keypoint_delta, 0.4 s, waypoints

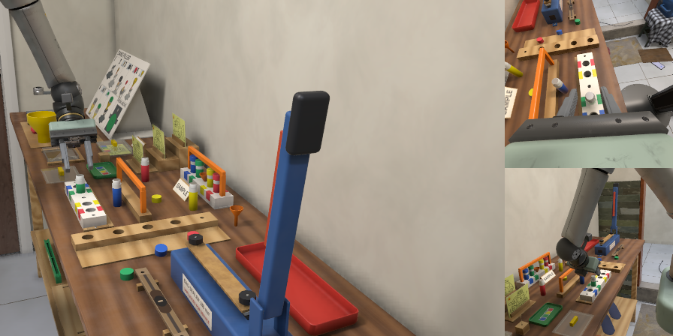R -409 440 1228, 31 67 -67, -92 3 -40, 44. Base. Camera 537, 2 33 94, 100 -5 0

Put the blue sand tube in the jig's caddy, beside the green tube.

R538473485468523503460535540
